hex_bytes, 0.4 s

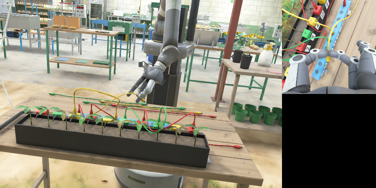R 25 425 1119, -50 77 -40, -25 31 92, 0, tips 0 -15 158, 30 95 177, 0 8 160, -30 95 176. Base. Camera 572, 3 34 94, 100 -9 0

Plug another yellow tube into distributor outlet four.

8747818B4729B75700FFF800800800800800800800800800800800800800800800
